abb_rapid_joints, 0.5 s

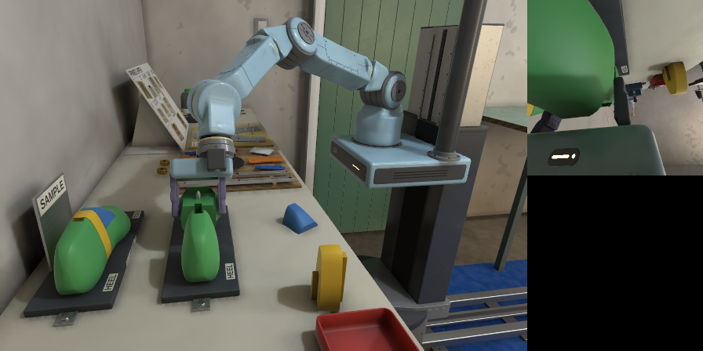R joints -23 67 34 56 -18 48 -66, 610 509 895, 1 55 -84, -100 2 0, 66. Torso joints 517. Camera 622 1050 1162, -15 -92 -36, -99 16 1
MoveAbsJ [-22.9,66.6,33.7,56.2,-17.9,48.1,-66.0], vmax, fine, tool0;
g_MoveTo 66.0;
Set_torso [517.5];

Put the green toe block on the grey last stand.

MoveAbsJ [-23.6,67.4,32.9,55.2,-18.6,48.9,-66.3], vmax, fine, tool0;
g_MoveTo 56.9;
